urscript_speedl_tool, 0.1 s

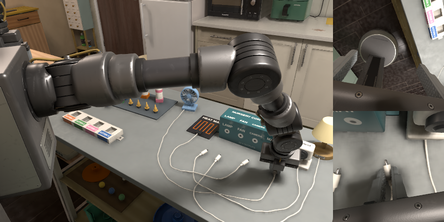R 338 649 657, 12 94 32, 93 0 -37, 12. L -502 300 770, 0 100 0, 96 0 27, 110. Base. Camera 665, -3 52 85, 100 5 0

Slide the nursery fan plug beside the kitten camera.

speedl(in_tool([0.000, 0.000, 0.000, 0.00, 0.00, 0.00]), a=5) # right
rq_move(203) # right
speedl(in_tool([0.000, 0.000, 0.000, 0.00, 0.00, 0.00]), a=5) # left
rq_move(0) # left
set_base([0.000, 0.000, 0.00])
